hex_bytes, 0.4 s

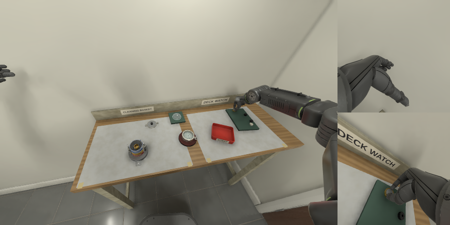R 425 477 537, 0 100 0, 15 0 99, 4, tips 13 27 104, 13 50 105, 6 37 56, -8 35 50, -18 34 45. L -515 152 348, 55 22 81, 83 -3 -56, 81, tips 13 10 103, 18 -89 104, 3 -90 105, -11 -90 102, -24 -88 86. Base. Camera 518, 0 69 72, 100 0 0

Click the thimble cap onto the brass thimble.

A076BA47C5727896C8FFF80F8387DB80B7CE7DB80180D7E980080C7E78008008008038067FD800800800000800800800800800800800800800800800800800800800800800800
